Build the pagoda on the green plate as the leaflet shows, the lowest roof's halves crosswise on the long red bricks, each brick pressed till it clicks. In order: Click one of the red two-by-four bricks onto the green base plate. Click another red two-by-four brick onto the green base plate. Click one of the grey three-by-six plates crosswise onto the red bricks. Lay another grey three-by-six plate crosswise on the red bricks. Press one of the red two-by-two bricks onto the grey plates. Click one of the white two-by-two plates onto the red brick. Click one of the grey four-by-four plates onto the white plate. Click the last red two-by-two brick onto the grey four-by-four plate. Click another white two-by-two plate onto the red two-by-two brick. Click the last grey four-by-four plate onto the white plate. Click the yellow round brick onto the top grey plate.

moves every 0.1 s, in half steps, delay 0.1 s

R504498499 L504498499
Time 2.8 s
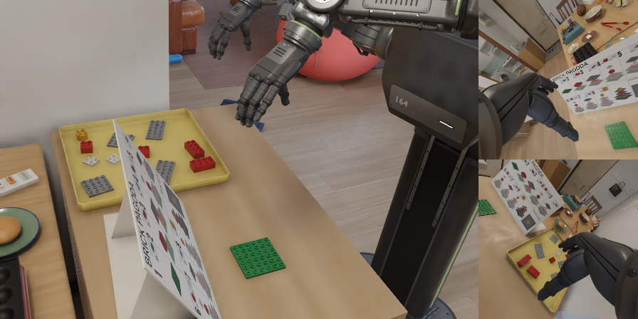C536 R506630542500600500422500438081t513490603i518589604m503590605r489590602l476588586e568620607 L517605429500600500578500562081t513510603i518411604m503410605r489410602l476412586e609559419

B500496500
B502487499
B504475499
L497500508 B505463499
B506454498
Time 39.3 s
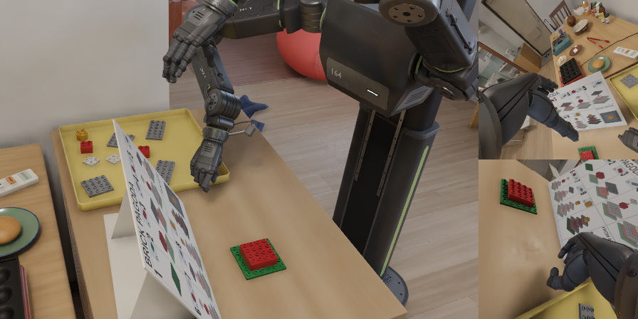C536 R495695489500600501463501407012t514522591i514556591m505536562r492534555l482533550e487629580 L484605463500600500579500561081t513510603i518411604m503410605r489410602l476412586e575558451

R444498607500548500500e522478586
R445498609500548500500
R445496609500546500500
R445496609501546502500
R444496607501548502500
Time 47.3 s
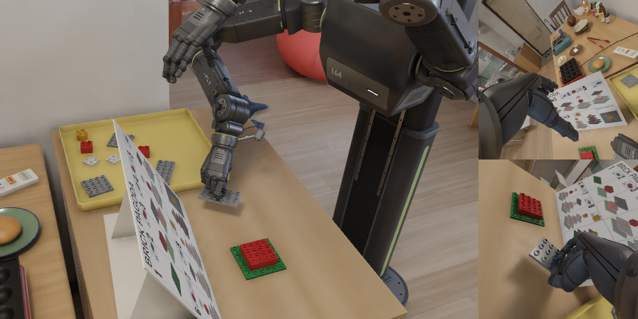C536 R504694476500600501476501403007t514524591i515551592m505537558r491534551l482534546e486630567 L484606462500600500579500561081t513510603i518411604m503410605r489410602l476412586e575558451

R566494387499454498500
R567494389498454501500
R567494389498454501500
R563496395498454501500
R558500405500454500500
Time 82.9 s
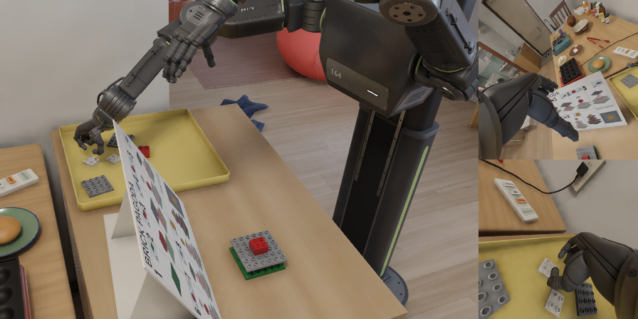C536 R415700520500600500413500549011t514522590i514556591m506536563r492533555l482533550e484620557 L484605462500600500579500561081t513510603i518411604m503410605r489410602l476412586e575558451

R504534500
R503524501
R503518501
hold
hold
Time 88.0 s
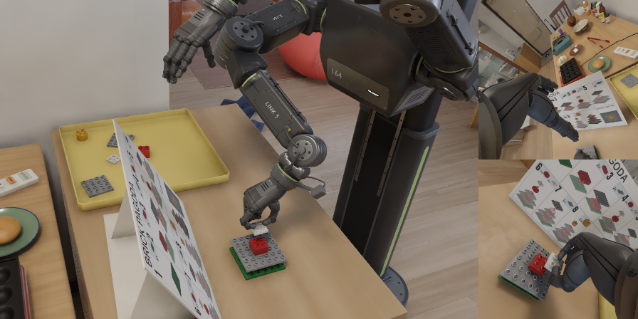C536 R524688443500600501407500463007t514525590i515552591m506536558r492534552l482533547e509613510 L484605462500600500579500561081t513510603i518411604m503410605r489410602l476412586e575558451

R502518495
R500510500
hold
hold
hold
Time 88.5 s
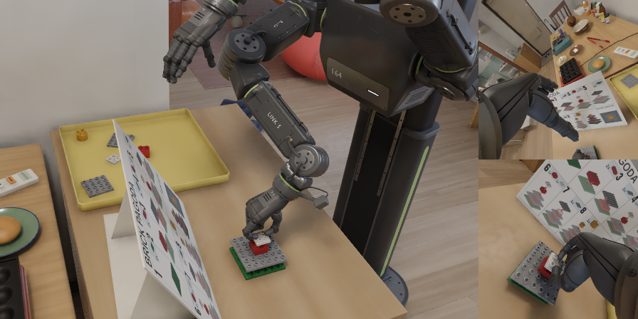C536 R525692440500600501408500461007t514525590i515552591m506536558r492534552l482533547e510618509 L484605462500600500579500561081t513510603i518411604m503410605r489410602l476412586e575558451

hold
hold
R499500503
R498500505
hold
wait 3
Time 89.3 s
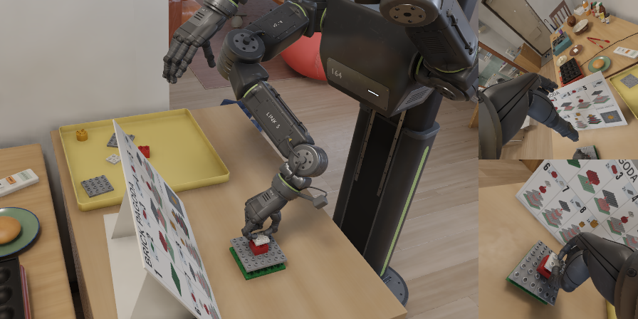C536 R524692441500600500408500461007t514525590i515552591m506536558r492534552l482533547e510618509 L484605462500600500579500561081t513510603i518411604m503410605r489410602l476412586e575558451

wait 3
R504502499
R504504499
R504506499
R501506502
R497506503e499514503
R495508504e495518508
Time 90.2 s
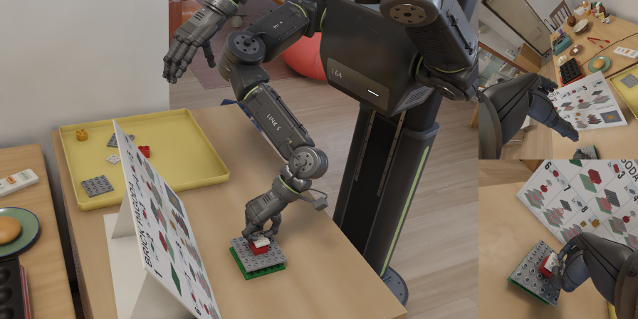C536 R525693440500600500408500461007t514525590i515552591m506536558r492534552l482533547e510619509 L484605462500600500579500561081t513510603i518411604m503410605r489410602l476412586e575558451

R497512503
R501514502
R503518501
R503522501
R503520501
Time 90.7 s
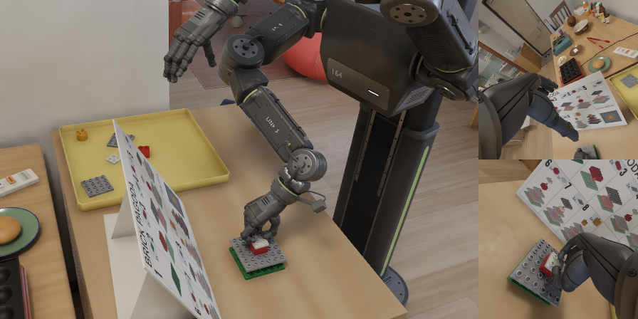C536 R524695440499600500408499461007t514525590i515552590m506536558r492534552l482533547e510622510 L484605462500600500579500561081t513510603i518411604m503410605r489410602l476412586e575558451

hold
hold
R502506499
R503498501i500497501r500500499
Rt501501501i500498501m500500501r499500500
R503496501t501499501i500502501m500500503r500500502l500500501
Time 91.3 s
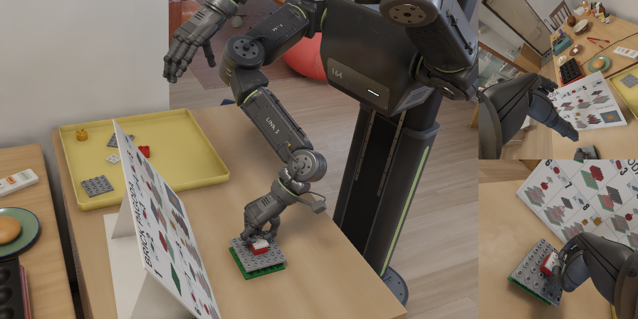C536 R524695440499600500408499461007t514525589i515553590m506536558r492534552l482533547e510622510 L484606462500600500579500561081t513510603i518411604m503410605r489410602l476412586e575559451

R503490501t500498501i499504501m500500505r500499503l500500502e502488495
R502482506t500497501e499478496
R497472520t500498500r500500502e484464508
R490470542500498500500i500501500l500500501e469458520
R480478572500496500500l500500501e454448537
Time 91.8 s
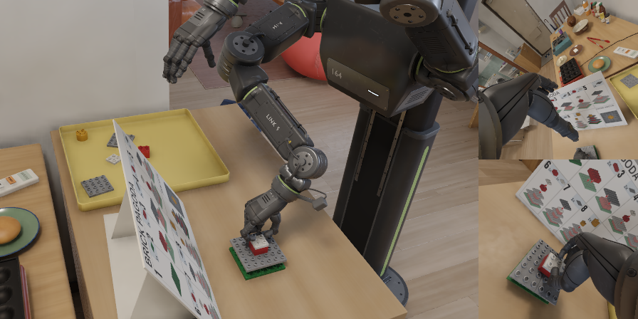C536 R524693441500600500408500461011t514523591i514556592m506536562r492533554l482533549e509619510 L484605462500600500579500561081t513510603i518411604m503410605r489410602l476412586e575558451

R470488597500496500500r500500501e450428543
R461496617500496500500e448422554
R452500627502496499500e441436571
R443502631502496499500e437460588
R435504627502496499500e436472601
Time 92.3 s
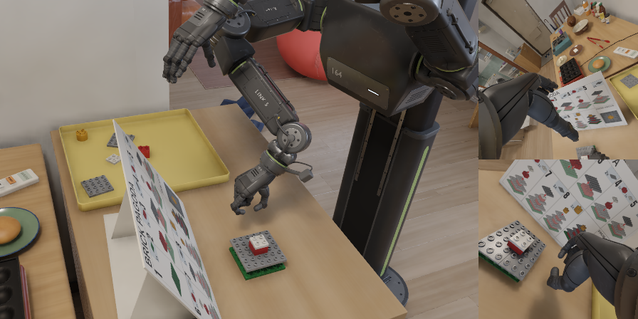C536 R518690460499600499409499458011t514522590i514556591m506536563r492534556l482533550e499605520 L484605462500600500579500561081t513510603i518411604m503410605r489410602l476412586e575558451

R426504622502494499500e442478607
R420506616e444484622
R409506605502494499500e453494629
R401506595e459502640
R392506582500496500500e469520649
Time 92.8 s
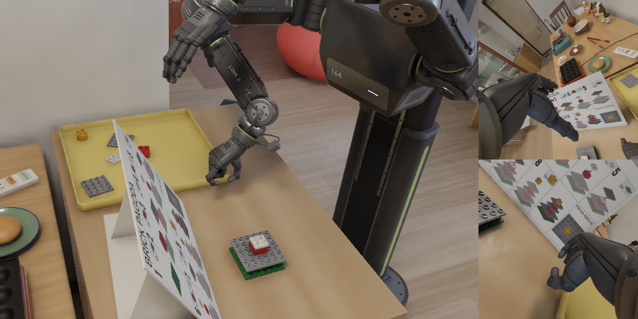C536 R502691486500600500411500455011t514522590i514556591m506536563r492534556l482533550e486601544 L484605462500600500579500561081t513510603i518411604m503410605r489410602l476412586e575558451

R383504570500496500500e480534651
R376506556501494502500e492548638
R368506541501494502500e503548614 Le498504501
R365506528e507546581
R362504514500496500500e505528541
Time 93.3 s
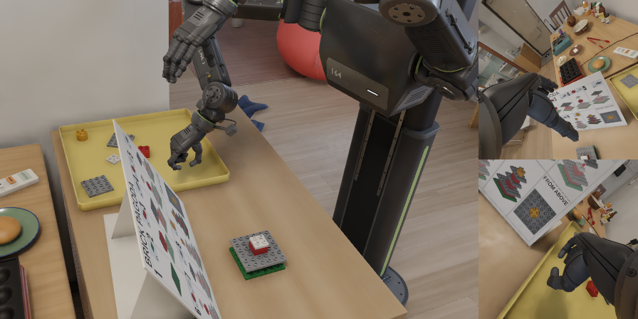C536 R477693500500600500413500451011t514522590i514556591m506536563r492534556l482533550e483607574 L484606463500600500579500561081t513510603i518411604m503410605r489410602l476412586e575558451

R361504501501496502500e501510508
R363504490499494503500e497504475
R364502479e495504453
R366500469498496501500e496514438
R378502465498496501500e498524428
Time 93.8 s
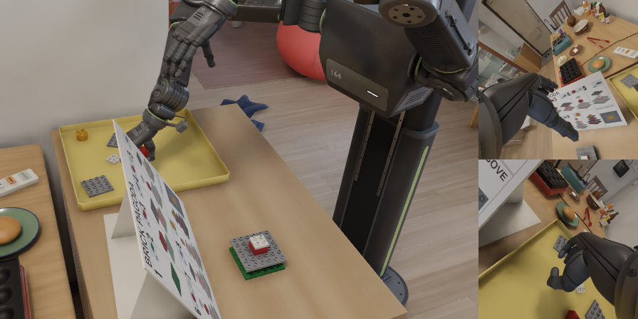C536 R447694501501600501414501448011t514522590i514556591m506536563r492534556l482533550e483611576 L484605462500600500579500561081t513510603i518411604m503410605r489410602l476412586e575559451

R394502463498494501500e501532423
R421510468
R448518475499496503500
R472522483
R489518489
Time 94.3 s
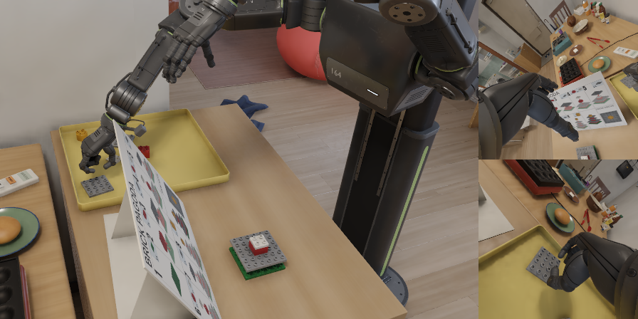C536 R425696496501600500416501446011t514522590i514556591m506536563r492534556l482533550e483616563 L484606462500600500579500561081t513510603i518411604m503410605r489410602l476412586e575558451

R500512494
hold
hold
hold
hold
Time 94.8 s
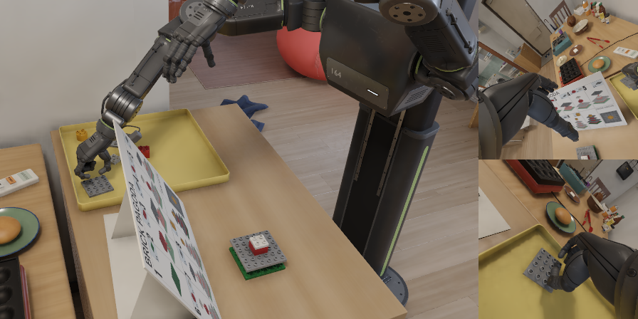C536 R424699494500600500416500445011t514522590i514556591m506536563r492534556l482533550e484619560 L484605462500600500579500561081t513510603i518411604m503410605r489410602l476412586e575558451

hold
R506496500
R507496497
hold
hold
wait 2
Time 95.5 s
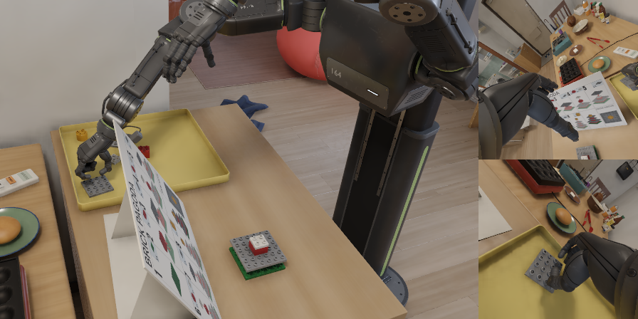C536 R424699494500600500416500445011t514522590i514556591m506536563r492534556l482533550e484619560 L484605462500600500579500561081t513510603i518411604m503410605r489410602l476412586e575558451

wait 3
R505512502
R506526504
R506534504501500502500
R505532502
R504524500
R504518500
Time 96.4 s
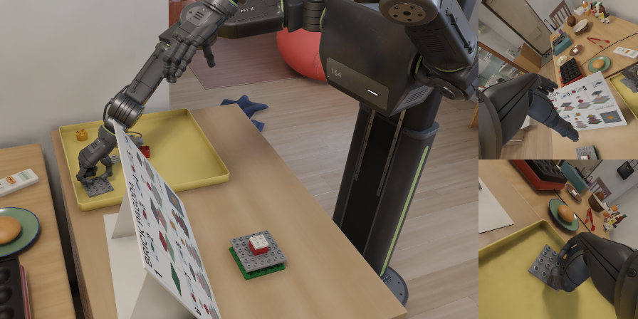C536 R424704494500600500416500445011t514522590i514556591m506536563r492534556l482533550e484622558 L484605462500600500579500561081t513510603i518411604m503410605r489410602l476412586e575558451

hold
hold
hold
Rt500502500i500498500
Rt500504500i500495500
hold
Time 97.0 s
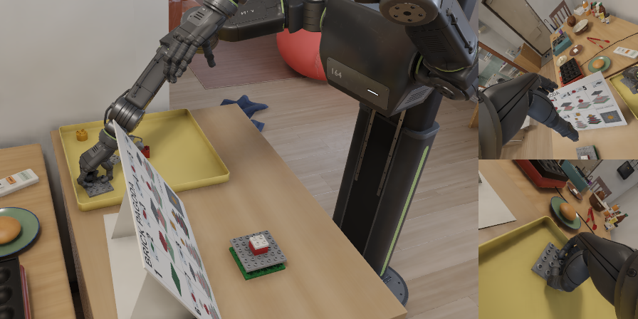C536 R424706494500600500416500445011t515523590i514556591m506536563r492534556l482533550e485624557 L484605462500600500579500561081t513510603i518411604m503410605r489410602l476412586e575558451

Rt500499500i501495500
Rt499500500i500499499
Rt500501500i501498499m500500498r500500498l501500499
Rt500503500i500498499m500500497l501500498
R504500500r500500497
Rt500503499m500500497l500500498
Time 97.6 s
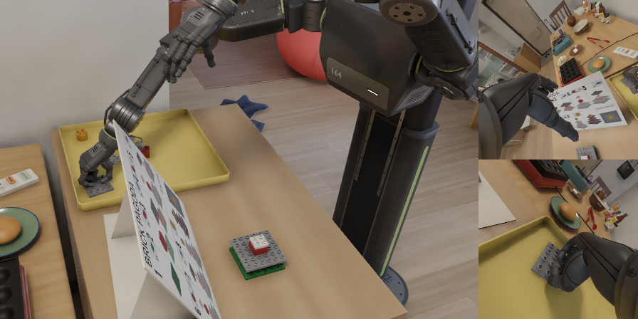C536 R424706494500600500416500445008t515524590i515552591m506536560r492534554l482533548e485624557 L484605463500600500579500561081t513510603i518411604m503410605r489410602l476412586e575558451

Rr500500498
Rm500500498r500501498
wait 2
R504490500
R504478500
R507456502500502500500
R517440504e490454525
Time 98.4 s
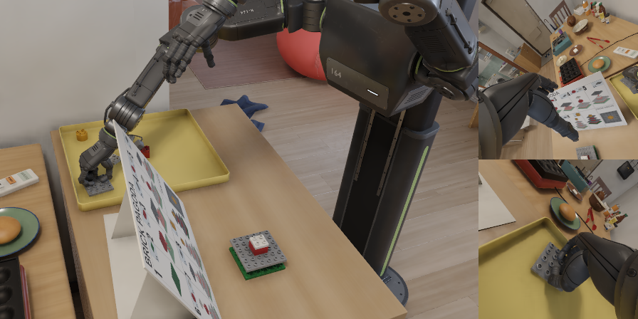C536 R424705494500600500416500445007t514525590i515552591m506536558r492534551l482533547e484623558 L484606462500600500579500561081t513510603i518411604m503410605r489410602l476412586e575558451

R549444516500504500500
R583460526500504500500
R611476533500504500500
R624482534500504500500
R630484528500504500500
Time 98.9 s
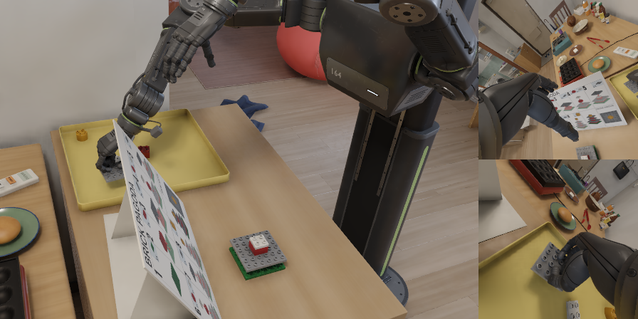C536 R438696499499600500415500448007t514525590i515552591m506536558r492534551l482533547e483614570 L484605462500600500579500561081t513510603i518411604m503410605r489410602l476412586e575558451

R633484522499504498500e505492554
R635484513499504498500e505498535
R635486507499504498500e502500512
R635486496502504499500
R634486486502504499500
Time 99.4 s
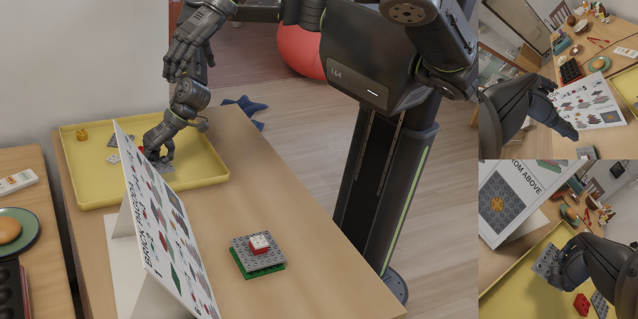C536 R465693502499600500413499450007t514525590i515552591m506536558r492534551l482533547e484613581 L484605462500600500579500561081t513510603i518411604m503410605r489410602l476412586e575558451

R631484472502504499500
R628484460499504498500e495516431
R623484447499504498500e496508405
R617484436499504498500e501494380
R608484425502504499500e512470350
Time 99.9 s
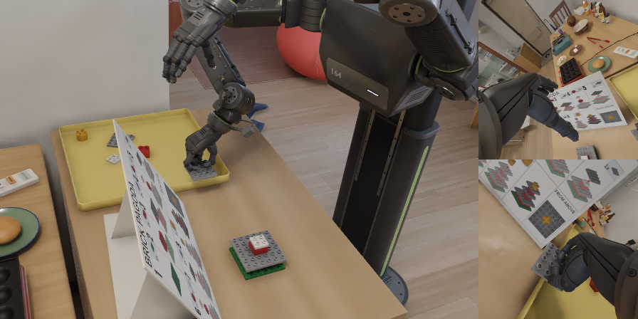C536 R492690494499600499412499453007t514525590i515552591m506536558r492534551l482533547e483615571 L484606462500600500579500561081t513510603i518411604m503410605r489410602l476412586e575558451

R600482413502504499500e524450337
R590482404502504499500e543438332
R583484398500506500500e558442341
R573484393e571446353
R566486387500504500500e577464370
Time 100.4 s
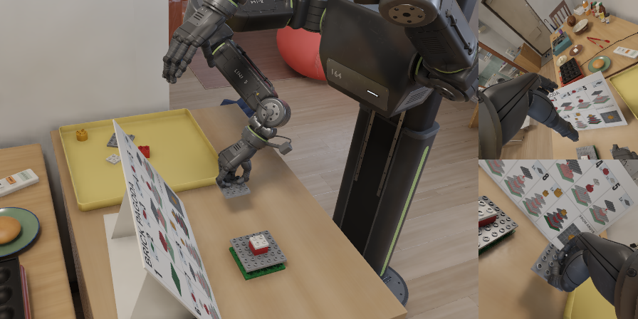C536 R511687475500600500410500457007t514525590i515552591m506536558r492534551l482533547e488606538 L484605462500600500579500561081t513510603i518411604m503410605r489410602l476412586e575559451

R558488382500504500500e573490393
R553494381e565528413
R545496387497504499500e554554433
R538500396497504499500e547564450
R525510420498504501500e543560460
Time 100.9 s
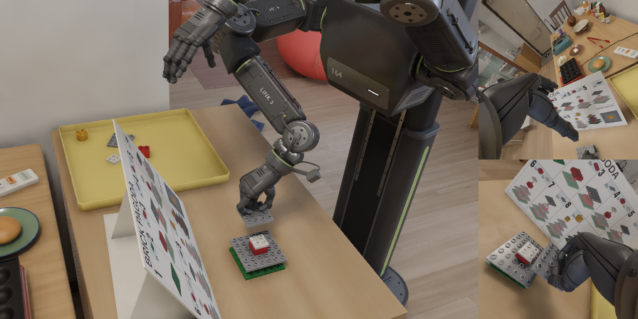C536 R522685450500600501409500459007t514525590i515552591m506536558r492534551l482533547e503605515 L484605462500600500579500561081t513510603i518411604m503410605r489410602l476412586e575558451

R515520445498504501500e535552469
R506522470e520540486
R502520489e507532497
R499512498
hold
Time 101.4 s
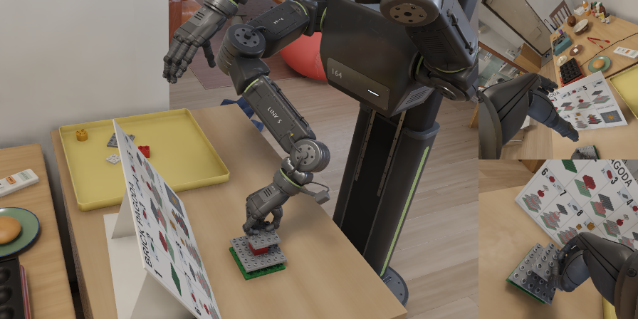C536 R525689440500600500408500462007t514525590i515552591m506536558r492534551l482533547e510615509 L484605462500600500579500561081t513510603i518411604m503410605r489410602l476412586e575558451

hold
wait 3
R499500503
R498500505
hold
hold
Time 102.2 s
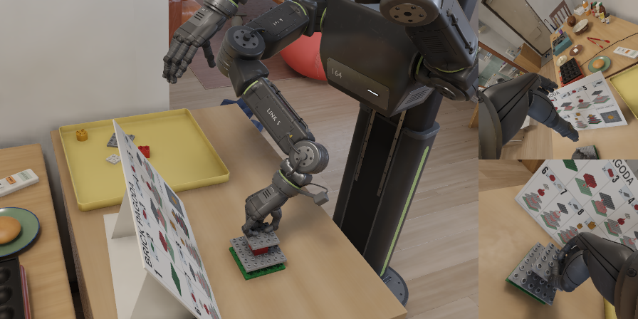C536 R524690440500600500408500461007t514525590i515552591m506536558r492534551l482533547e509616509 L484605462500600500579500561081t513510603i518411604m503410605r489410602l476412586e575558451

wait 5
R502502499500496500500
R504506499e498514505
R504510499500496500500e501518502
R501508502e498518505
R497508503e499516503
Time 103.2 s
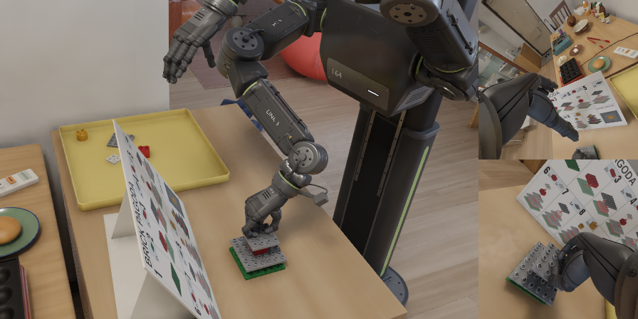C536 R525691440500600500408500460007t514525590i515552591m506536558r492534551l482533547e509618510 L484606462500600500579500561081t513510603i518411604m503410605r489410602l476412586e575558451

R495508504e495516508
R498512501e500518504
R503514501501500497500e501522504
R503520501502500495500e503528503
R503526501e502530506
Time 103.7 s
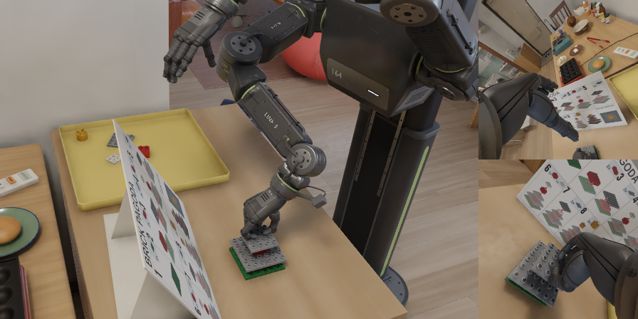C536 R524692440500600500409500459007t514525590i515552591m506536558r492534551l482533547e509621511 L484605462500600500579500561081t513510603i518411604m503410605r489410602l476412586e575558451

hold
hold
R501526502502500499500
hold
hold
R502514499e505500496
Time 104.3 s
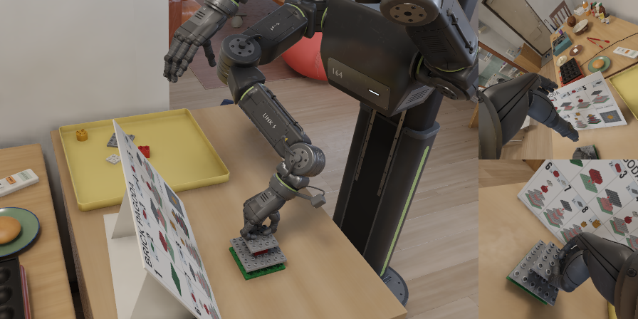C536 R524692440502600501409502459007t514526589i515553590m506536558r492534551l482533547e508623511 L484605463500600500579500561081t513510603i518411604m503410605r489410602l476412586e575559451

R503502501501500502500e502484495
R503494501500500504500e503476492
R503488501498500505500e500474496
R503486501e503480492
Re502488495
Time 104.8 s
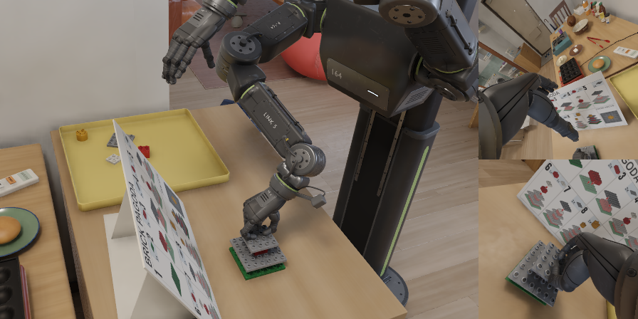C536 R524692440500600501409501459007t514525590i515552591m506536558r492534551l482533547e509620510 L484606462500600500579500561081t513510603i518411604m503410605r489410602l476412586e575559451

hold
hold
hold
hold
hold
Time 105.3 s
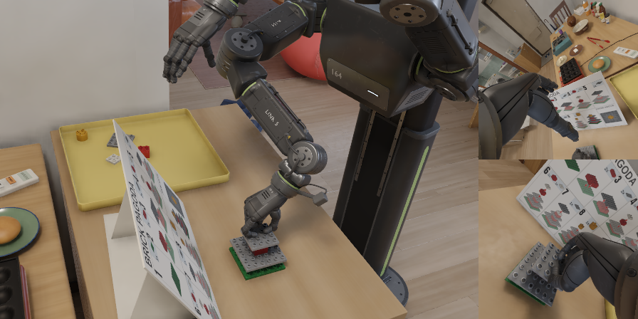C536 R524690440500600500409500459007t514525590i515552591m506536558r492534551l482533547e509618510 L484605462500600500579500561081t513510603i518411604m503410605r489410602l476412586e575558451

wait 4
R503500503
R505502502
R505504502
R503506501
R499506503
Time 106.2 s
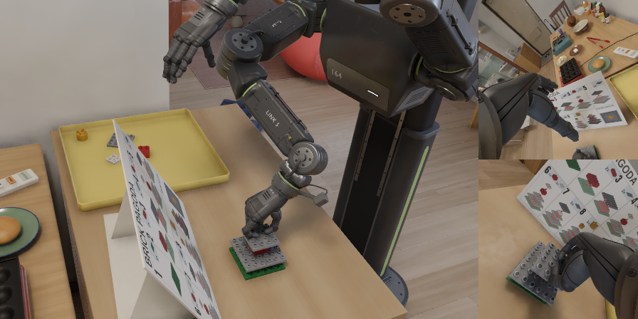C536 R525691440500600500409500459007t514525590i515552591m506536558r492534551l482533547e509618510 L484605462500600500579500561081t513510603i518411604m503410605r489410602l476412586e575558451

R494508502
R496512501e500518504
R501514502501502497500e501524504
R503520501502502495500e502530506
R503526501e501532508
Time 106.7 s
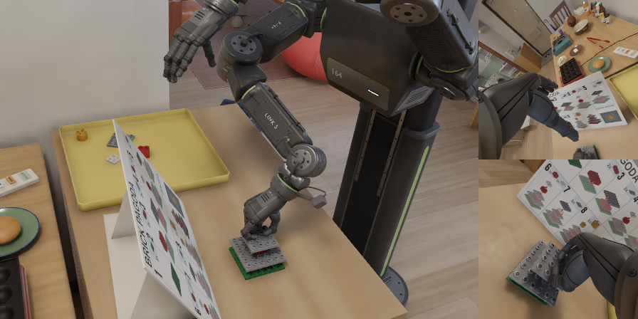C536 R524693441500600500408500460007t514525590i515552591m506536558r492534551l482533547e509620510 L484605462500600500579500561081t513510603i518411604m503410605r489410602l476412586e575558451

R503522501
R501522502
hold
hold
R501510502
R501500502i500497500e499490498
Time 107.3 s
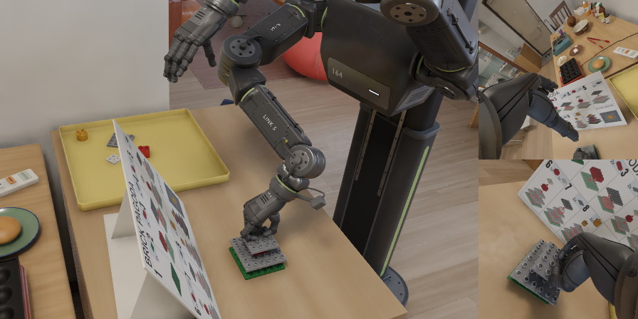C536 R524693441502600501408502460007t514525589i515553590m506536558r492534551l482533547e509623511 L484605463500600500579500561081t513510603i518411604m503410605r489410602l476412586e575559451

Rt500501500i500499500m500500501r500500501
Rt500499501i500502501m500500503r500500502l500500501
R503500503t500498501i499504501m499500505r500500503l500500502
Rt500497501i499504501l500500502
Ri499504501
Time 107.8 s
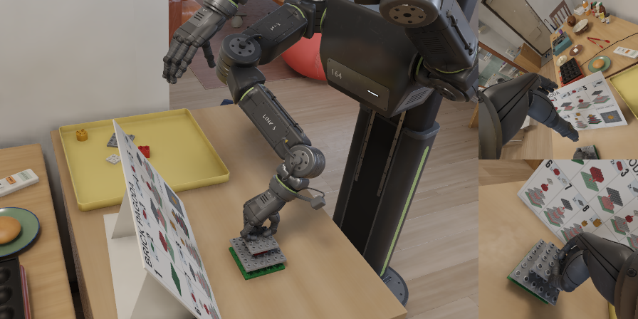C536 R524693440502600501408502460007t514525590i515553591m506536560r492534553l482533548e509622511 L484605462500600500579500561081t513510603i518411604m503410605r489410602l476412586e575559451

R501498502t500497501i500504501r500500502l500500501
R501492502i499504501l500500501
R498482505t499497501e496480500
R487474518t499499500e484468508
R474470533500502500500i500499500e470458522
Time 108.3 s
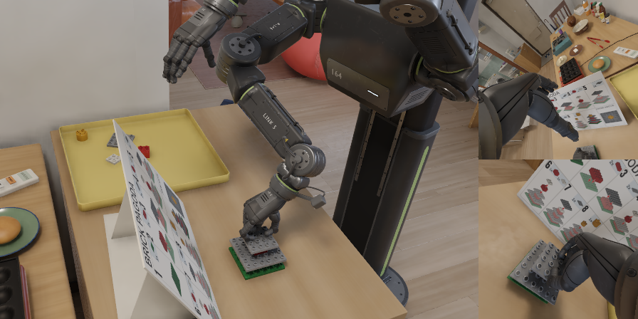C536 R524692441502600501408502460013t515522591i514558592m505536563r492534555l482533550e508621511 L484605462500600500579500561081t513510603i518411604m503410605r489410602l476412586e575558451

R454478558500504500500t500501499i500498499e459444533
R437488577500506500500e452430544
R424496593500508500500e447436558
R416500600502508499500i500499500e441452576
R416502605502508499500e442472584
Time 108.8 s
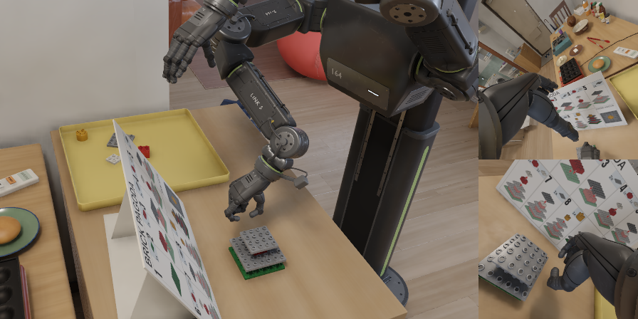C536 R514688452502600500407502463012t514522590i514557591m505536562r492534556l482533550e500608518 L484605462500600500579500561081t513510603i518411604m503410605r489410602l476412586e575558451

R414504605503508501500e445482591
R416502605501508502500e448484599
R416504605501508502500e455488601
R416504605501508502500
R415506603500508500500
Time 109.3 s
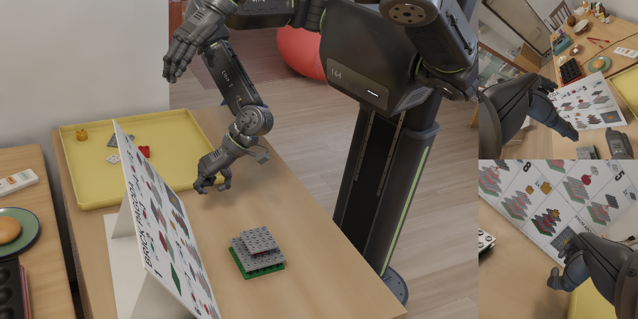C536 R496689474502600500405502468012t514522590i514557592m505536562r492534556l482533550e488603538 L484605462500600500579500561081t513510603i518411604m503410605r489410602l476412586e575558451

R415504603500508500500
R415504603501508502500
R417502602501508502500e487516625
R417504602501508502500e496528630
R417504604501508502500e505538631
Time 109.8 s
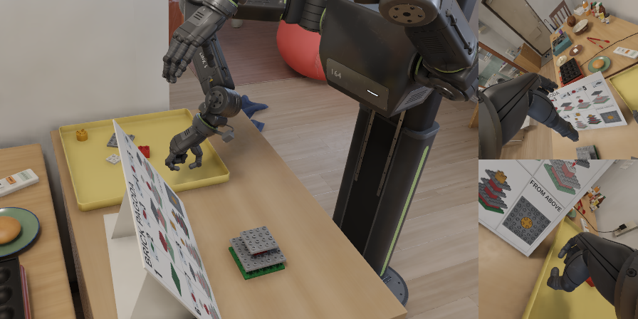C536 R478690496501600500404501473012t514522590i514557592m505536562r492534556l482533550e483603563 L484605462500600500579500561081t513510603i518411604m503410605r489410602l476412586e575558451

R417504604501508502500e516538627 Le494504500
R417502602501508502500e522530616
R417504602501508502500
R421502596501508502500
R430504586501508502500
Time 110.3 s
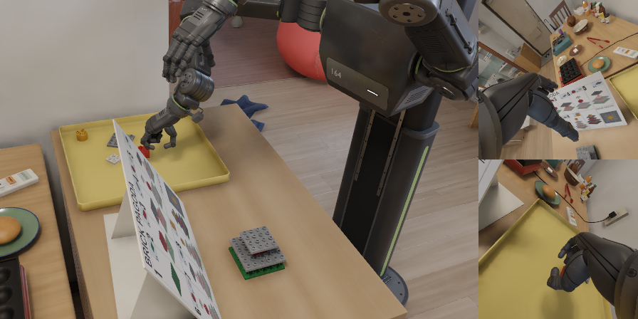C536 R460691518501600500402501479012t514522590i514557592m505536562r492534556l482533550e486610590 L484605463500600500579500561081t513510603i518411604m503410605r489410602l476412586e575558451

R448512565501508502500
R464520546e511518524
R481522524501504502500
R493520511
hold
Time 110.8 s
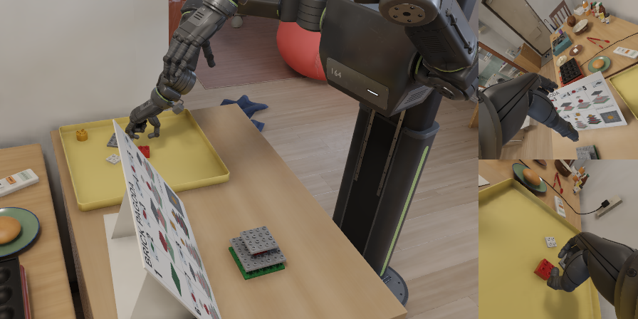C536 R449694532500600500401500483012t514522590i514557592m505536562r492534556l482533550e490612599 L484606462500600500579500561081t513510603i518411604m503410605r489410602l476412586e575558451

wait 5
R504498499
hold
hold
R504498499
hold
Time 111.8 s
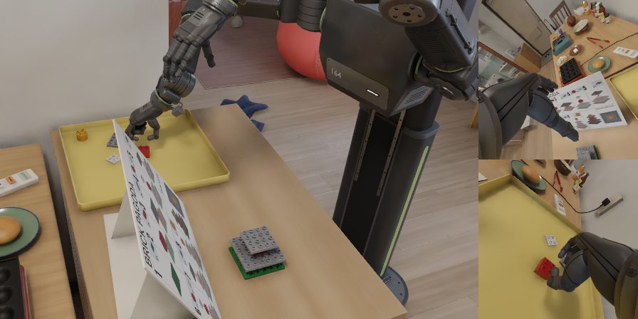C536 R448696532500600500401500484012t514522590i514557592m505536562r492534556l482533550e490613599 L484605462500600500579500561081t513510603i518411604m503410605r489410602l476412586e575558451

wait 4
R502514499
R503528501498502501500
R504536500
R503532501
R502524499
